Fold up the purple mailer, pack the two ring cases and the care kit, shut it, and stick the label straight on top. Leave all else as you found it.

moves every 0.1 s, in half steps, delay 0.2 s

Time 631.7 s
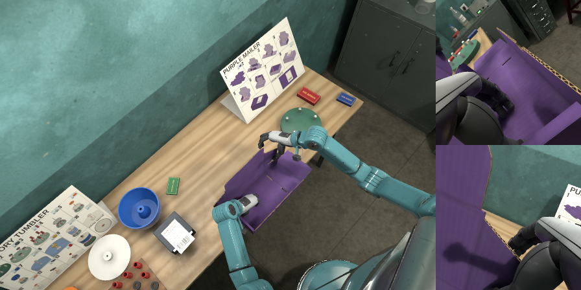C563 R515782383460590482432484571057t515510624i521582625m504582625e610777344 L498813330501600499430500428047t516484624i521422625m504423625e499765248

R467504538e479466518
R484502525
R524502503t501505500 Li501500500
R562506490t500506500 Li501500500m499493502
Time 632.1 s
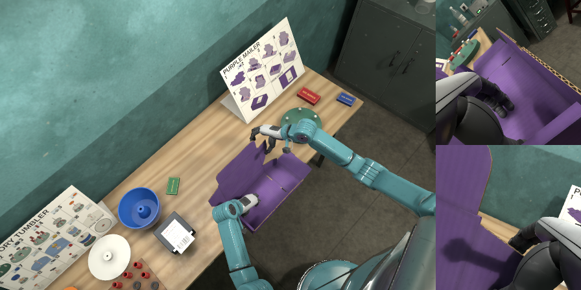C563 R510782388460590482431484571059t515508625i521582625m504582625e606770348 L498813330501600499430500428047t516484624i521422625m504423625e499765248

R582516492t500505500 Lt497498500
R583526505t499502500 Li500501500
R575542515t499499500
R561560518
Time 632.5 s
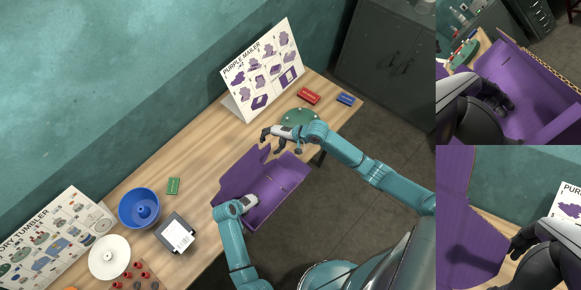C563 R525785387459590483432483571054t516513625i521582625m504582625e619778348 L498813330501600499430500428047t516484624i522422625m504423625e499765249

R537576510
R516584502
R505574497 Lt497498501i499501501
R500556498
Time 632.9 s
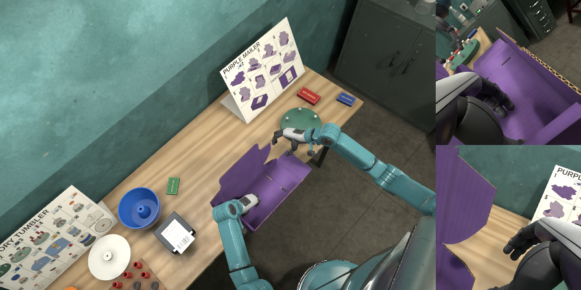C563 R534801389459590482432483571055t515512625i521582625m504582625e628784344 L498813330501600499430500428047t515484624i521422625m504423625e499765248

R500532500 Li499502500m500493502
hold
hold
Lt496499499m500494502
